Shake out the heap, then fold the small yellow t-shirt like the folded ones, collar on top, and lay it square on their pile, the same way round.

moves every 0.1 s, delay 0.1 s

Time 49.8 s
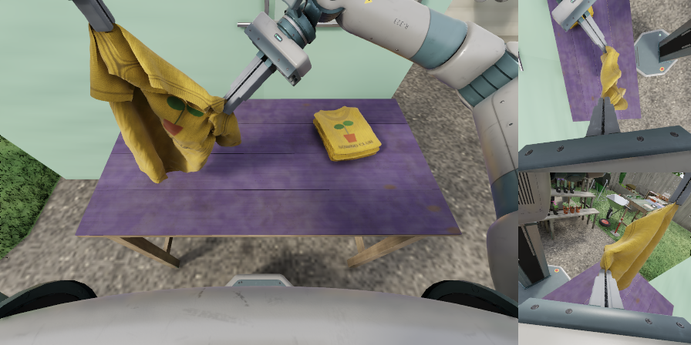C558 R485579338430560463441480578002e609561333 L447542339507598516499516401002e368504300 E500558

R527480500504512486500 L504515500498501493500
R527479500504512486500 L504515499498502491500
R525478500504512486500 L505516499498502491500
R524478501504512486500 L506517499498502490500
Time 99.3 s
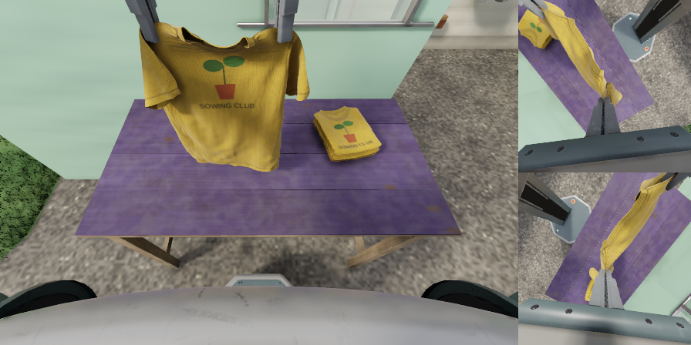C558 R513553352500600500458500591002e593494323 L457553353501600500457500410003e384497310 E500558

hold
hold
hold
hold
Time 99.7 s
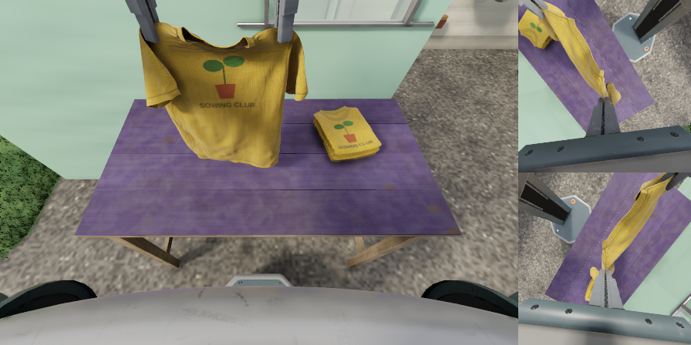C558 R513553352500600500458500591002e593494323 L457553353501600500457500410003e384497310 E500558

hold
hold
hold
hold
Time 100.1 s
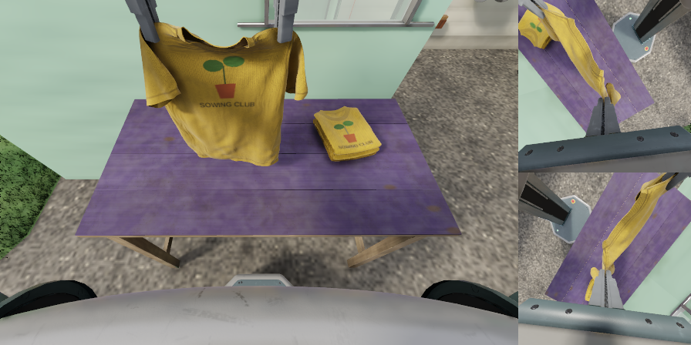C558 R513553352500600500458500591002e593494323 L457553353501600500457500410003e384497310 E500558

hold
hold
hold
hold
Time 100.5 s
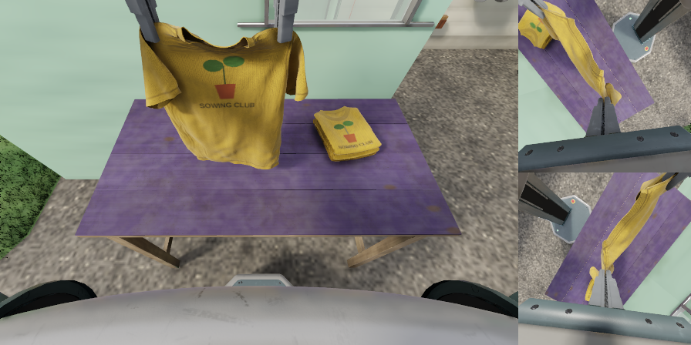C558 R513553352500600500458500591002e593494323 L457553353501600500457500410003e384497310 E500558

hold
hold
hold
hold
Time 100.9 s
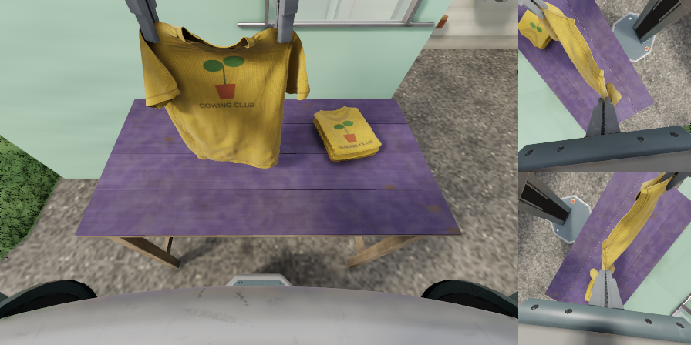C558 R513553352500600500458500591002e593494323 L457553353501600500457500410003e384497310 E500558

hold
hold
hold
hold
hold
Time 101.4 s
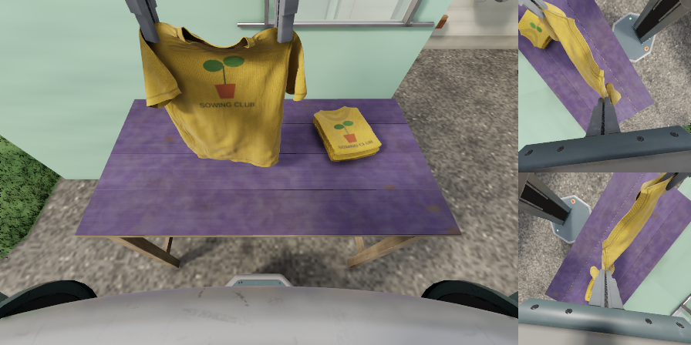C558 R513553352500600500458500591002e593494323 L457553353501600500457500410003e384497310 E500558

hold
hold
hold
hold
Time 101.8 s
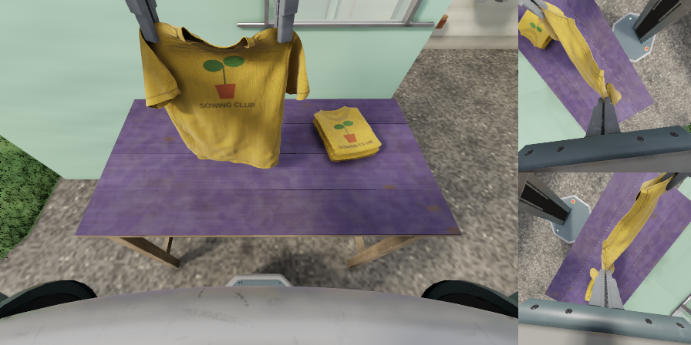C558 R513553352500600500458500591002e593494323 L457553353501600500457500410003e384497310 E500558

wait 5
R501499504501500501500 L501499504501500500500
R501499510502501501500 L501499510502499499500
R501499518503502502500 L501499518503498498500
R501500525504502503500 L501499524504498497500
R500500532505503504500 L500499531505497496500e503506506
